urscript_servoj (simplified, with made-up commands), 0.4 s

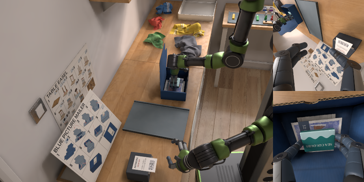R joints 23 -3 80 -41 -73 -90, 381 -422 56, -1 0 -100, 20 98 0, 79, tips 0 -48 145, 12 48 146, -12 48 146. L joints 23 -17 108 25 -64 -122, 441 202 203, 37 -76 -53, 44 64 -63, 59, tips 0 38 146, 12 -38 147, -12 -38 146. Torso joints 808. Base. Camera 489 844 1221, 9 -71 -70, -99 -3 -10
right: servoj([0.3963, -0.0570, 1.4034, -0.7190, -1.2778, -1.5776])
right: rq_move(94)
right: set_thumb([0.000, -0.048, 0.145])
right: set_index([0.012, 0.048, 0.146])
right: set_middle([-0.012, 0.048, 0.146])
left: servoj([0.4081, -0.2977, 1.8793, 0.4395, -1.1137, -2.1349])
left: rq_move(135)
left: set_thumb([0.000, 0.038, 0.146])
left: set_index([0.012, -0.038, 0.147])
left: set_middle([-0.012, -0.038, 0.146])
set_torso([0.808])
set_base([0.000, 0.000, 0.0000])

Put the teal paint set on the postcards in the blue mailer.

right: servoj([0.3974, -0.0446, 1.3470, -0.7286, -1.2428, -1.5457])
right: rq_move(125)
right: set_thumb([0.000, -0.039, 0.145])
right: set_index([0.012, 0.040, 0.146])
right: set_middle([-0.012, 0.040, 0.146])
left: servoj([0.4076, -0.2977, 1.8789, 0.4396, -1.1128, -2.1348])
left: set_thumb([0.000, 0.039, 0.146])
left: set_index([0.012, -0.038, 0.146])
set_base([0.000, 0.000, 0.0001])
